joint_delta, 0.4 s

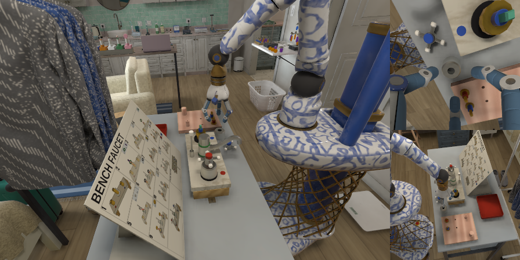R joints -45 14 -48 128 16 44 26, 399 6 119, 0 0 -100, 76 -65 0, 58, tips 0 -37 147, 32 18 147, -32 18 146. Torso joints 519. Base. Camera 446 729 536, 6 -83 -56, -100 -4 -4

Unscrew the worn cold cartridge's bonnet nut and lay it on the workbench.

R403531417428532578961501t500499500i500500500m500500500 B500500500
